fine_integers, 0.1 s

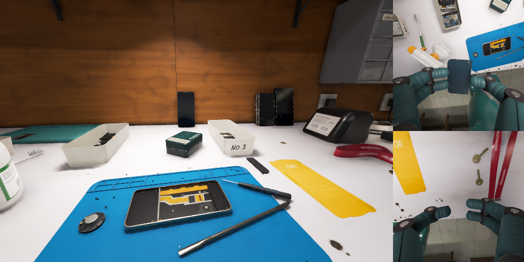R 381 -358 863, 0 -3 -100, 12 -99 3, 24, tips 0 -21 129, 12 20 131, -12 20 131. L 357 244 1044, 0 2 -100, -8 -100 -2, 32, tips 0 26 129, 12 -23 131, -12 -23 131. Base. Head 3 17. Camera 185 5 928, 95 5 -30, 5 -100 0
38147,-35823,86323,31099,1863,-2,2404,0,-2102,12936,1151,2012,13117,-1152,2012,13113,35722,24448,104390,-31213,1293,38,3226,0,2594,12899,1151,-2342,13092,-1152,-2343,13088,0,0,0,512,3004

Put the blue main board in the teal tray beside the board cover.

38152,-35828,86320,31099,1863,-2,2402,0,-2091,12934,1152,2021,13109,-1152,2021,13104,35740,24441,104384,-31216,1292,39,1753,0,2297,12810,1152,-2072,12927,-1152,-2071,12923,-437,3366,-1,515,3003
